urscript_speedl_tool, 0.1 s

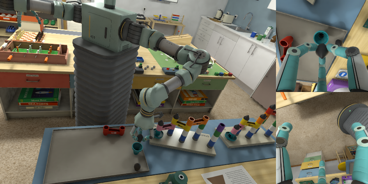R -709 409 1275, 0 100 0, 86 0 -51, 142, tips 0 -82 147, 71 41 147, -71 41 147. L 124 639 579, 0 100 0, 85 0 -52, 25, tips 0 21 145, 18 -10 146, -18 -10 145. Base. Camera 777, 10 55 83, 98 -17 0

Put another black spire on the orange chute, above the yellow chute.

speedl(in_tool([0.002, 0.003, -0.002, 0.00, 0.00, 0.00]), a=5) # right
rq_move(0) # right
set_thumb([0.000, 0.000, 0.000]) # right
set_index([0.000, 0.000, 0.000]) # right
set_middle([0.000, 0.000, 0.000]) # right
speedl(in_tool([0.219, 0.147, -0.109, 0.00, 0.00, 0.00]), a=5) # left
rq_move(237) # left
set_thumb([0.000, 0.000, 0.000]) # left
set_index([0.000, 0.000, 0.000]) # left
set_middle([0.000, 0.000, 0.000]) # left
set_base([0.000, 0.000, 0.00])
